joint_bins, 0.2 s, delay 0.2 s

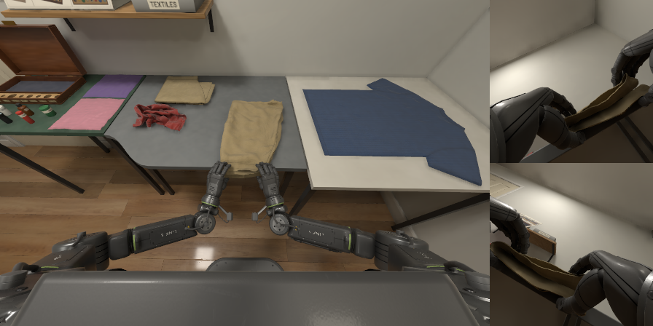R joints 22 36 -79 102 -90 -64 128, 464 -51 9, 88 33 -34, 37 -1 93, 36, tips 13 13 105, 17 62 106, 4 61 105, -10 59 102, -23 66 92. L joints 21 39 -77 102 -93 -61 131, 465 65 7, 87 -35 -34, -36 1 -93, 31, tips 13 -17 104, 18 -60 105, 4 -62 105, -11 -61 102, -23 -76 91. Torso joints 615. Base. Head 0 54. Camera 125 0 535, 58 0 -81, 0 -100 0

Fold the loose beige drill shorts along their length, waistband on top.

128 128 128 128 128 128 128 63 128 131 128 128 125 128 128 125 128 128 126 128 128 126 128 128 128 128 128 128 128 128 53 128 126 128 128 131 128 128 130 128 128 130 128 128 128 128 128 128 128 128 128 128
